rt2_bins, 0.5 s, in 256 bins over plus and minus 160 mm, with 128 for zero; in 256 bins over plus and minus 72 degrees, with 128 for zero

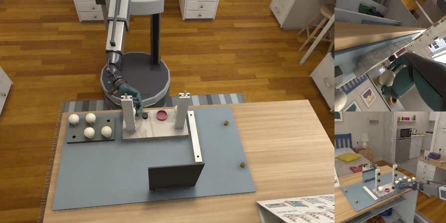R 816 50 89, 100 1 7, 2 94 -34, 45, tips 15 17 122, 24 77 123, 6 76 123, -8 32 78, -18 32 70. Base. Camera 1414 148 973, -56 6 -83, 4 100 5

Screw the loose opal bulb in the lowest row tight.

0 128 128 128 127 128 127 145 128 125 128 128 122 128 128 125 128 128 128 128 128 128 128 128 128 128
